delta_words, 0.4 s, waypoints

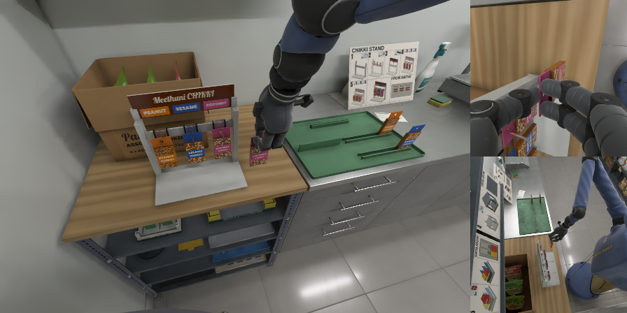R 75 348 429, -10 93 36, 21 37 -90, 0, tips 0 -21 178, 15 -1 171, -15 0 171. Base. Camera 553, 0 70 72, 100 0 0

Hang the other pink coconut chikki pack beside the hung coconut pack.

R left 96 up 2 near 30 tipleft 1 open 1t500505499i500496498m500497499 B500500500
